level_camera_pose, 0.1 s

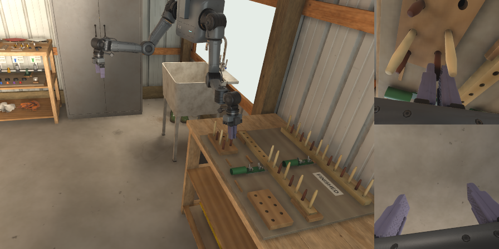R -552 699 1812, 0 100 0, 54 0 -84, 94. L 311 771 1226, 12 97 -22, 87 0 49, 10. Base. Camera 870, 4 50 86, 100 -9 0
R362675703500600500554500416094 L578693557512597478587500549010 B500500500

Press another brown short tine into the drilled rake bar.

L579685556512597478587500549000
